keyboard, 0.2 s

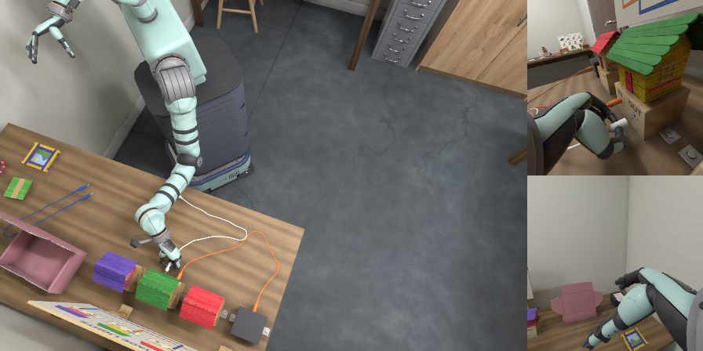R -614 768 695, 17 63 -76, -88 -26 -41, 81, tips 13 -10 103, 18 89 104, 3 90 105. L -320 1180 147, -24 82 -52, -91 -1 41, 1, tips 16 -28 90, 15 -47 91, 6 -38 52. Base. Camera 1210, 0 92 38, 100 0 0

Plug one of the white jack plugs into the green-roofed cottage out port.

L> a1 s2 x1
